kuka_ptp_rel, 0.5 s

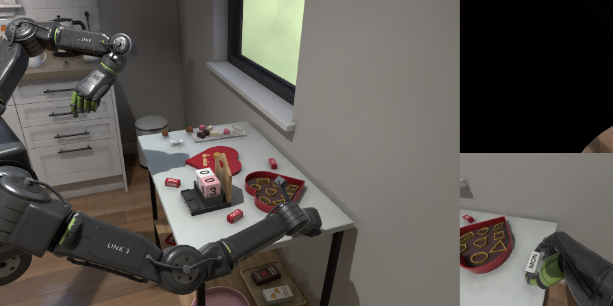R joints 52 34 -26 48 -113 49 -162, 697 -338 20, 20 58 -79, 94 -33 0, 30, tips 15 15 124, 15 76 125, 6 44 74, -10 40 66, -21 39 59. L joints 132 32 -119 93 -29 115 83, 337 212 298, -8 40 -91, 95 32 6, 37, tips 15 -11 125, 15 -83 126, 6 -43 74, -10 -40 66, -21 -39 59. Torso joints 336. Base. Camera -13 -853 709, 58 66 -47, 76 -65 2

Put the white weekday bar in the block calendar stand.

R: PTP_REL {A1 0.43, A2 0.71, A3 1.03, A4 3.81, A5 -3.66, A6 3.00, A7 4.34}
R: GRIP(13.7)
R: SET_thumb({thumb_x 0.4, thumb_y 14.5, thumb_z -3.2})
R: SET_index({index_x 1.3, index_y -10.9, index_z -3.9})
R: SET_middle({middle_x 0.0, middle_y 0.1, middle_z -4.2})
R: SET_ring({ring_x 0.1, ring_y 0.0, ring_z -3.6})
R: SET_little({little_x 0.7, little_y 0.1, little_z -3.1})
L: PTP_REL {A1 0.03, A2 0.04, A3 0.00, A4 0.06, A5 0.00, A6 -0.02, A7 0.02}
L: GRIP(37.0)
